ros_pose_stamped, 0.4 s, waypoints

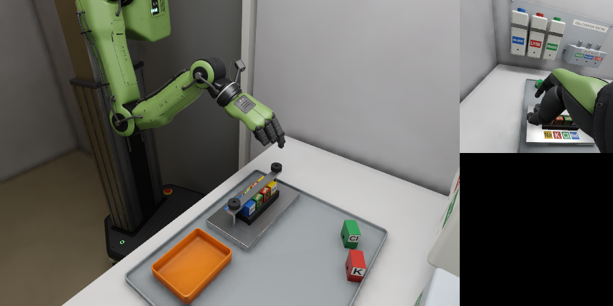R 558 -203 144, 38 25 -89, 82 -54 19, 24, tips 15 19 124, 16 73 125, 6 43 74, -10 40 66. Camera 712 -829 537, -33 76 -56, 92 39 0
pose: {position: {x: 0.5577, y: -0.2032, z: 0.1439}, orientation: {x: -0.847, y: -0.478, z: -0.233, w: 0.018}}
gripper: {position: 0.0244}
thumb: {thumb_x: 0.0152, thumb_y: 0.0190, thumb_z: 0.1240}
index: {index_x: 0.0156, index_y: 0.0733, index_z: 0.1247}
middle: {middle_x: 0.0061, middle_y: 0.0435, middle_z: 0.0741}
ring: {ring_x: -0.0099, ring_y: 0.0403, ring_z: 0.0655}

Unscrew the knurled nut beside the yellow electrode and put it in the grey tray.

pose: {position: {x: 0.5666, y: -0.2317, z: 0.1229}, orientation: {x: -0.891, y: -0.394, z: -0.219, w: 0.061}}
gripper: {position: 0.0242}
thumb: {thumb_x: 0.0153, thumb_y: 0.0183, thumb_z: 0.1245}
index: {index_x: 0.0156, index_y: 0.0741, index_z: 0.1247}
middle: {middle_x: 0.0062, middle_y: 0.0434, middle_z: 0.0746}
ring: {ring_x: -0.0100, ring_y: 0.0403, ring_z: 0.0658}
